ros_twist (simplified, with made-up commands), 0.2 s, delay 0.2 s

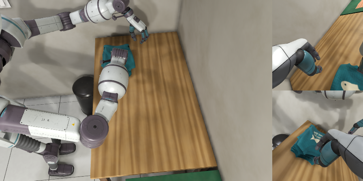R 617 263 145, -1 7 -100, 1 100 7, 29, tips 21 34 153, 30 83 155, 6 83 154. L 762 391 236, 0 -1 -100, -87 49 0, 26, tips 21 -35 153, 30 -81 155, 6 -81 155. Base. Camera 684 -688 1181, 2 58 -81, 100 -9 -3

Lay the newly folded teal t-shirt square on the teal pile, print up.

right_twist: {linear: {x: -0.104, y: 0.113, z: -0.032}, angular: {x: 0.10, y: -0.01, z: 0.00}}
right_gripper: {position: 0.029}
right_thumb: {thumb_x: 0.000, thumb_y: 0.000, thumb_z: 0.000}
right_index: {index_x: 0.000, index_y: 0.000, index_z: 0.000}
right_middle: {middle_x: 0.000, middle_y: 0.000, middle_z: 0.000}
left_twist: {linear: {x: 0.000, y: 0.000, z: 0.000}, angular: {x: 0.00, y: 0.00, z: 0.00}}
left_gripper: {position: 0.025}
left_thumb: {thumb_x: 0.000, thumb_y: 0.000, thumb_z: 0.000}
left_index: {index_x: 0.000, index_y: 0.000, index_z: 0.000}
left_middle: {middle_x: 0.000, middle_y: 0.000, middle_z: 0.000}
cmd_vel: {linear: {x: 0.000, y: 0.000}, angular: {z: 0.00}}
